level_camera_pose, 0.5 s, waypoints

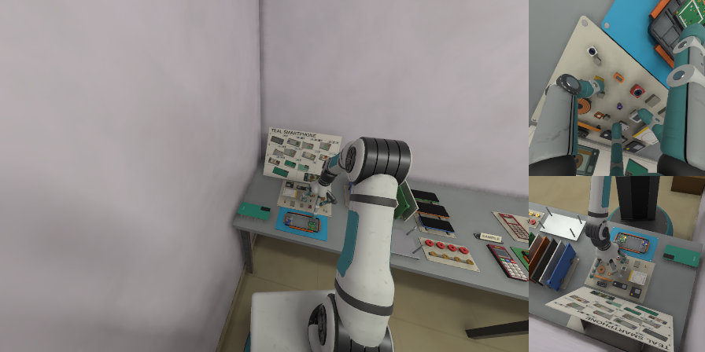R 269 753 607, -12 99 7, -86 -14 50, 72, tips 0 -43 146, 111 -36 131, 26 35 147, -26 36 147, -113 -37 129. Base. Camera 780, 0 69 73, 100 0 0
R567688402488599507414486550072t500500500i500500500m500500500r500500500l500500500 B500500500

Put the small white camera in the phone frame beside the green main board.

R572688400488599507414486550072t500497501i502499498l500500499
